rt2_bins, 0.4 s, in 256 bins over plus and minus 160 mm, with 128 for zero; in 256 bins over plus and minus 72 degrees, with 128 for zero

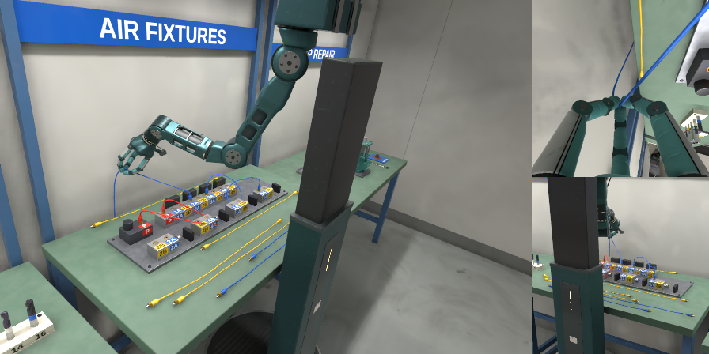R 569 250 195, 37 45 -81, -78 63 0, 2, tips 0 -9 152, 9 5 153, -8 5 152. Base. Camera -463 875 730, 50 -76 -41, -80 -59 12

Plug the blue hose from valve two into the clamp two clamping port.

0 129 142 134 129 128 131 253 128 128 128 128 128 128 128 128 128 128 128 128
